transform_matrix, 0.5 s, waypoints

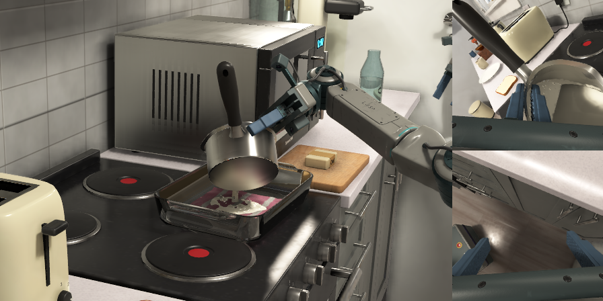R 719 -251 994, 20 38 -90, 86 -52 -3, 110. L 468 733 1097, -7 96 -27, 78 -11 -62, 9. Camera -503 1619 1451, 73 -62 -29, -64 -77 4
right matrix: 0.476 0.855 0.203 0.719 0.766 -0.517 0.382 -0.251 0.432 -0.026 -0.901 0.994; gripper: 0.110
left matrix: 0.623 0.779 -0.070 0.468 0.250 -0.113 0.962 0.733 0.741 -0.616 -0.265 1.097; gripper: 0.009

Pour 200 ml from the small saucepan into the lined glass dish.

right matrix: 0.476 0.855 0.204 0.719 0.765 -0.517 0.384 -0.251 0.434 -0.026 -0.901 0.995
left matrix: 0.664 0.743 -0.082 0.474 0.216 -0.086 0.972 0.729 0.716 -0.664 -0.218 1.102; gripper: 0.000
